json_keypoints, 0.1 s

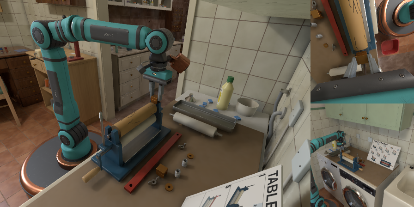R 585 -143 195, 0 0 -100, -87 49 0, 31. Base. Camera 626 -764 510, -6 87 -49, 99 10 7
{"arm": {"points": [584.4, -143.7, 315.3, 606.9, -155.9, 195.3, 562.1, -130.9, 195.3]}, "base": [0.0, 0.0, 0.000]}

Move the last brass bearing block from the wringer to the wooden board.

{"arm": {"points": [595.5, -157.1, 354.3, 604.4, -161.8, 234.3, 586.5, -151.9, 234.3]}, "base": [0.1, 0.1, 0.000]}
